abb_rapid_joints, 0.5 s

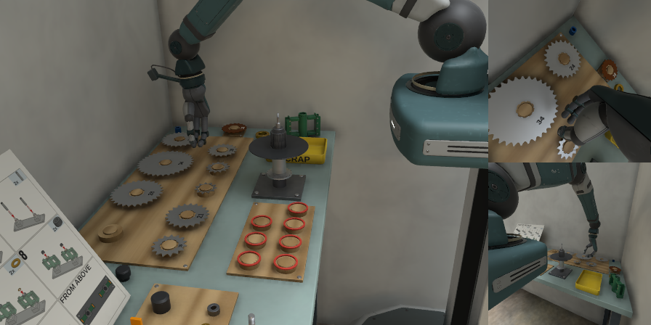R joints 13 55 78 55 79, 613 -94 62, -8 63 -77, -12 -78 -62, 14, tips 15 32 124, 24 62 125, 6 61 125. Torso joints 630. Base. Camera 225 951 533, 22 -87 -44, -97 -22 -5
MoveAbsJ [13.3,55.1,77.8,55.3,79.3], vmax, fine, tool0;
g_MoveTo 14.5;
Set_thumb [15.2,32.0,124.1];
Set_index [24.2,61.7,125.0];
Set_middle [6.1,61.2,125.1];
Set_torso [629.7];
Set_base [0.0,0.0,0.0];

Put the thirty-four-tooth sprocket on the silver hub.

MoveAbsJ [14.6,57.5,78.4,44.8,103.1], vmax, fine, tool0;
g_MoveTo 14.0;
Set_thumb [15.1,32.0,124.1];
Set_index [24.2,61.8,125.0];
Set_middle [6.1,61.3,125.1];
